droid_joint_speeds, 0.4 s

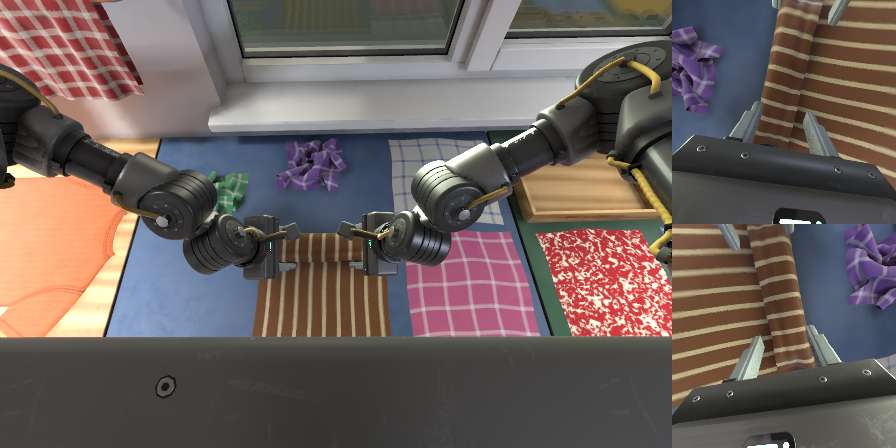R joints 79 18 -124 123 -33 -49 77, 393 -41 849, 32 39 -86, 93 2 35, 60. L joints 79 27 -128 127 -26 -50 69, 389 97 848, 34 -37 -86, -93 -2 -36, 57. Torso joints 799. Base. Head 0 62. Camera 115 0 1475, 47 0 -88, 0 -100 0

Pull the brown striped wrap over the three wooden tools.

[0.14, -0.11, 0.06, -0.22, -0.25, 0.55, 0.29, 0.46, 0.14, -0.13, 0.12, -0.21, -0.43, 0.53, 0.45, 0.45, -0.001, 0.000, 0.000, 0.000, 0.00, 0.00]
